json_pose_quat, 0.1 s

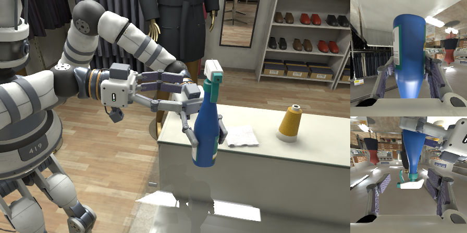R 530 117 255, 86 50 -10, -50 87 0, 87. L 591 162 137, 75 -59 -31, 62 79 0, 59. Camera 766 -275 507, -43 71 -56, 85 53 2
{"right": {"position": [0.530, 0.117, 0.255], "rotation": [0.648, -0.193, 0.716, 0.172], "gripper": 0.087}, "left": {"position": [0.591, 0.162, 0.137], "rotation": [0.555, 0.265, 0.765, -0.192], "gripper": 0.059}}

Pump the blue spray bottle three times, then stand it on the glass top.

{"right": {"position": [0.507, 0.073, 0.255], "rotation": [0.646, -0.192, 0.719, 0.171]}, "left": {"position": [0.590, 0.163, 0.118], "rotation": [0.556, 0.264, 0.765, -0.192], "gripper": 0.048}}
